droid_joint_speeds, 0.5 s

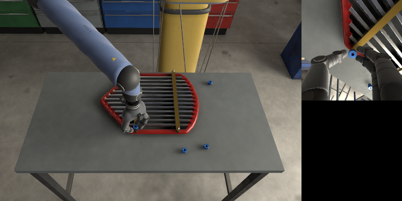R joints 81 45 -108 99 -67 -11 12, 723 -298 921, 0 0 -100, -65 76 0, 25, tips 0 -25 176, 15 23 178, -15 23 178. Torso joints 928. Base. Camera 1266 -232 1881, -59 1 -81, -1 100 1

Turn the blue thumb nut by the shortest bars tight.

[0.11, -0.04, -0.18, 0.01, 0.11, 0.06, -1.79, 0.84, 0.000, 0.000, 0.000, 0.000, 0.000, 0.000, 0.000, 0.000, 0.000, 0.004, 0.000, 0.000, 0.000]
